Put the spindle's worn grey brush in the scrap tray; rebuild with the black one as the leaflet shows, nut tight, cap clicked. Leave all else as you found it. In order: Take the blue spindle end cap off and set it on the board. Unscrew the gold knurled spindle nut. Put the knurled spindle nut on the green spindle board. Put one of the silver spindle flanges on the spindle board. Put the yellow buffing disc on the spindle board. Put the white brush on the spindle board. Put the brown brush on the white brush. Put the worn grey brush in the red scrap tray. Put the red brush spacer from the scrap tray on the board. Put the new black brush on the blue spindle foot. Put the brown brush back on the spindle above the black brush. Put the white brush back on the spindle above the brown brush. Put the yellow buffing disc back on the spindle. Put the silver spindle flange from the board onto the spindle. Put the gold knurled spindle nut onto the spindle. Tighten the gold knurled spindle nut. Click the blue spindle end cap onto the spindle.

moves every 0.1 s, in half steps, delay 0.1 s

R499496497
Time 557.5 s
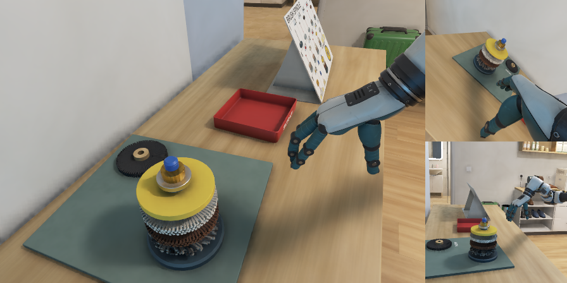C538 R544576328500600500402500521096t515488623i521606624m504606625r487607622l472604602e641556345

R499492497e499502497
R499480497e490518493
R500466496e479532483
R502456496502500501500e471532477
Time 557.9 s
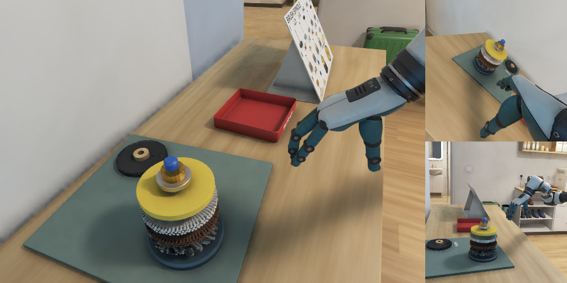C538 R544574328500600500402500521096t515488623i521606624m504606625r487607622l472604602e640557344

R502444496e466520473
R502446496e466510473
R499450497500500500500e474498475
R499456497e481490475
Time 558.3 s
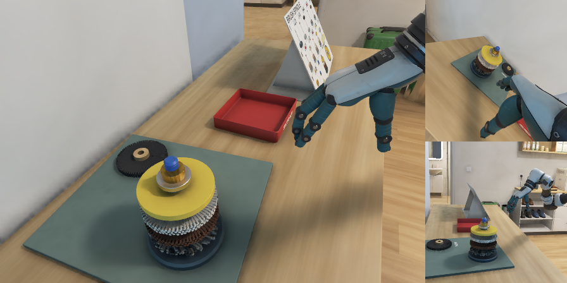C538 R544563328499600500402499521096t515488623i521606624m504606625r487607622l472604602e633562339

R499452497e482482478
R500452496e483478479
R499452497e487474481
R499454497e491470482
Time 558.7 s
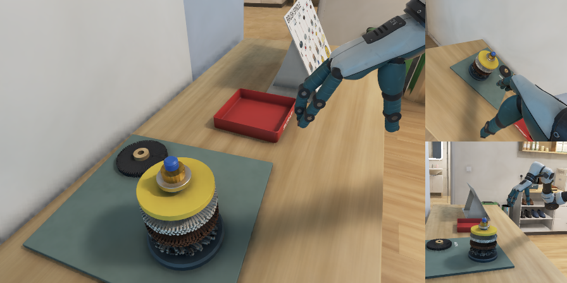C538 R544554328499600500402499521096t515488623i521606624m504606625r487607622l472604602e628560334

R499452497e492466485
R502454496e495466487
R502458496e496466489
R501462498e498468490
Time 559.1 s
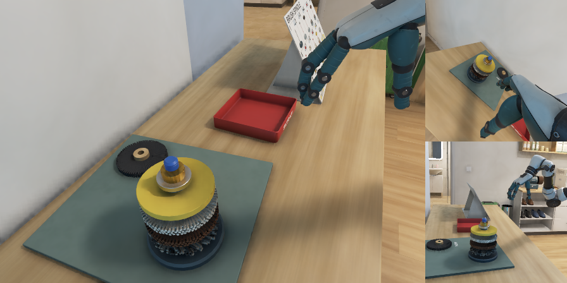C538 R544545328499600500402499521096t515488623i521606624m504606625r487607622l472604602e625554330

R499460497e498466490
R499458497500500500500e497464492
R499460497e499464493
R499466497e503466493
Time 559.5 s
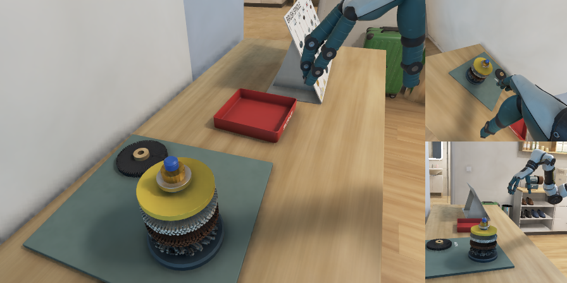C538 R544537328499600500402500521096t515488623i521606624m504606625r487607622l472604602e624547328

R500478496e510472494
hold
hold
hold
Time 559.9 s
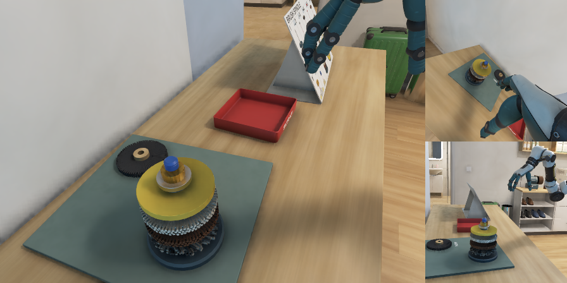C538 R544534328500600500402500521096t515488623i521606624m504606625r487607622l472604602e624542326

R501494498500500500500
hold
hold
B504497506
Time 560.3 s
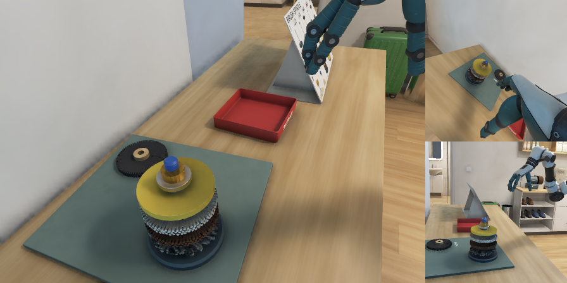C538 R544534328500600500402500521096t515488623i521606624m504606625r487607622l472604602e624543326

R499494497 B514491519
B525484534
B533480544
B536478547
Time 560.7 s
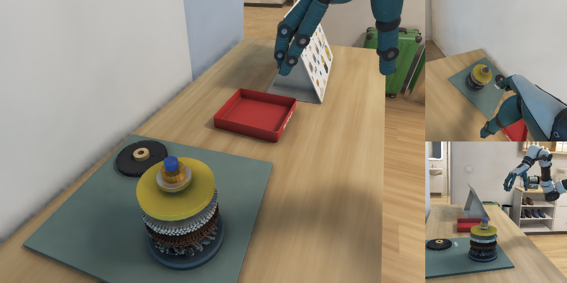C538 R531533327499600500401499514096t515488623i521606624m504606625r487607622l472604602e614542330

B533480543
B525485533
B513492518
hold
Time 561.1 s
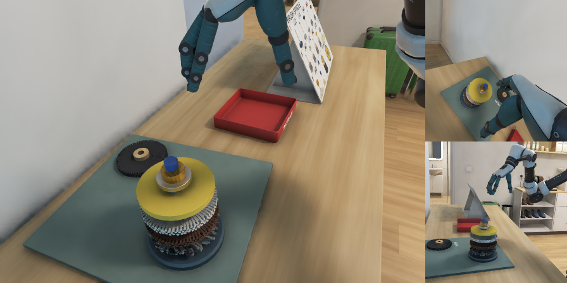C538 R505535325500600499400500502096t515488623i521606624m504606625r487607622l472604602e587543336

hold
hold
hold
hold
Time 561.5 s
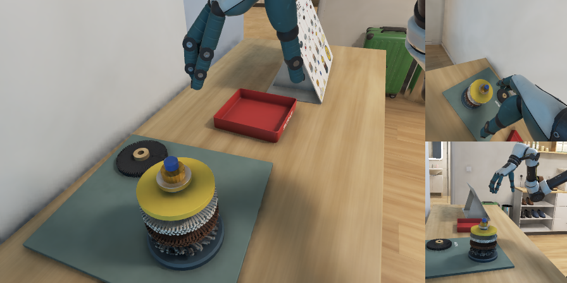C538 R508533323500600500400500502096t515488623i521606624m504606625r487607622l472604602e586542337

hold
R500496496
hold
hold
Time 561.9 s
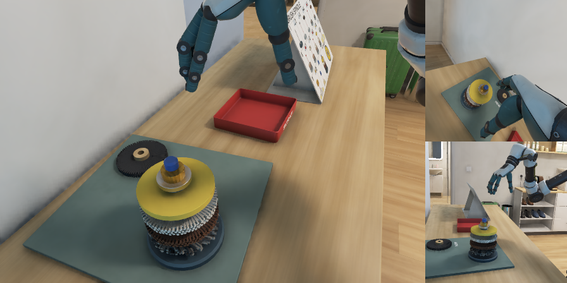C538 R506534324500600500400500502096t515488623i521606624m504606625r487607622l472604602e585543336

hold
hold
Ri499500500m500490500r500497501
Ri497500500m500466493r500476499l501488505
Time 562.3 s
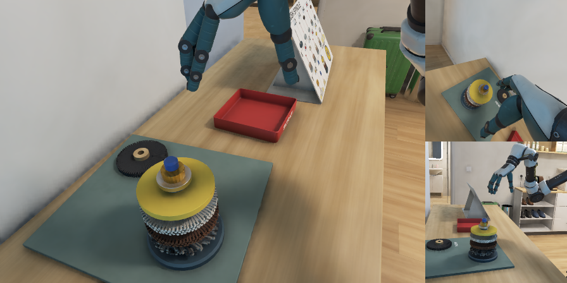C538 R506534323500600500400500502096t515488623i521606624m504606625r487607622l472604602e585543336

Ri495500500m501445471r501442481l505457504
Ri495500500m502451457r502440455l507437481
Rm502473461r502462451l505450456
Rm501492479r501489467l503477458
